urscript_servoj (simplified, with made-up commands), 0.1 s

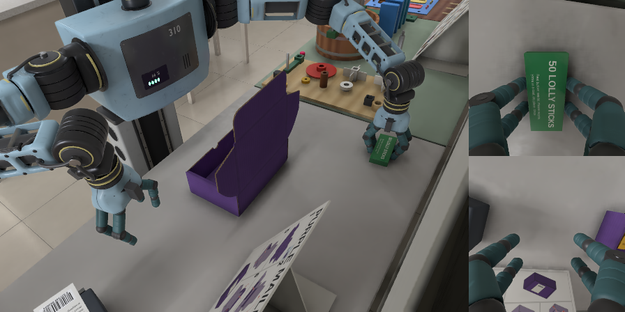R joints 89 87 -81 133 102 -92 -63, 334 -279 965, -5 13 -99, -34 93 14, 67, tips 19 -42 131, 19 42 131, -19 42 131, -19 -42 131. L joints 88 51 -109 73 -85 71 34, 542 356 815, 0 0 -100, 97 23 0, 44, tips 19 29 131, 19 -31 132, -19 -30 131, -19 30 131. Torso joints 661. Base. Camera 789 -419 1486, -55 49 -67, 72 69 -8
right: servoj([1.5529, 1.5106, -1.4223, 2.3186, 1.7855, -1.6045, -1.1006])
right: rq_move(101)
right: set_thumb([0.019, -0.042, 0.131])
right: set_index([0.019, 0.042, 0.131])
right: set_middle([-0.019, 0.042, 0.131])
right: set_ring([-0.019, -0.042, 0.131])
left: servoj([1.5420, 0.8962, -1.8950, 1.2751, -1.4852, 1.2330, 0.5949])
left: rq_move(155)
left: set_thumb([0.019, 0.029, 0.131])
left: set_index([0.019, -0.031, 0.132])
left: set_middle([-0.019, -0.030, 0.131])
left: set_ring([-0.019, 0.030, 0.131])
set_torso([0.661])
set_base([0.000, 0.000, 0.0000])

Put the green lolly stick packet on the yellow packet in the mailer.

right: servoj([1.5532, 1.5091, -1.4220, 2.3177, 1.7857, -1.6051, -1.1000])
left: servoj([1.5389, 0.8932, -1.8955, 1.2690, -1.4842, 1.2320, 0.5917])
left: rq_move(193)
left: set_thumb([0.019, 0.019, 0.129])
left: set_index([0.019, -0.014, 0.127])
left: set_middle([-0.019, -0.014, 0.127])
left: set_ring([-0.019, 0.015, 0.128])
set_base([0.000, 0.000, -0.0001])
